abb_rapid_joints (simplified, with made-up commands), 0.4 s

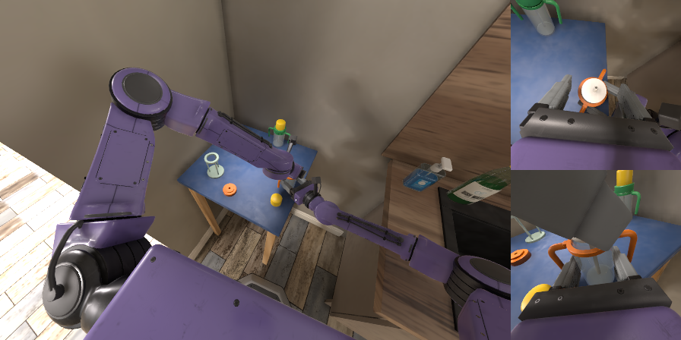R joints 67 33 75 94 -59 23 120, 564 49 45, 61 76 -24, 78 -63 0, 57. L joints 119 23 47 112 40 49 83, 561 46 125, 64 -18 -75, -28 -96 0, 85. Torso joints 760. Base. Head 22 52. Camera 120 28 649, 57 23 -79, 37 -93 0
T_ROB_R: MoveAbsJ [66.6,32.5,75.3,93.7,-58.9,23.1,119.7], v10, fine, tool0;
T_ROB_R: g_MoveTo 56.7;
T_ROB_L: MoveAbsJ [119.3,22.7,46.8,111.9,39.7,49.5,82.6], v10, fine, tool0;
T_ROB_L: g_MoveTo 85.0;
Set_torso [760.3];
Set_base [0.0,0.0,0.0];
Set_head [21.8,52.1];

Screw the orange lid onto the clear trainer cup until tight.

T_ROB_R: MoveAbsJ [66.6,32.5,75.2,93.7,-58.9,23.1,119.6], v10, fine, tool0;
T_ROB_R: g_MoveTo 50.1;
T_ROB_L: MoveAbsJ [124.9,25.7,46.3,114.7,50.6,48.3,73.1], v80, fine, tool0;
Set_base [0.2,0.0,0.0];
